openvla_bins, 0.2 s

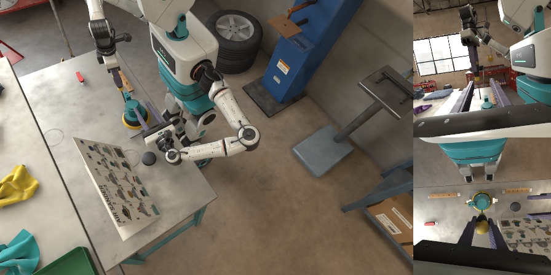R -382 -248 1073, -8 46 88, 38 83 -40, 33. L -271 -125 1055, -55 -78 29, 83 -46 32, 48. Base. Camera 1203, 8 -46 -88

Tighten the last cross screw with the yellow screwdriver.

132 129 128 133 101 76 0 128 128 128 128 128 128 95 128 128 128
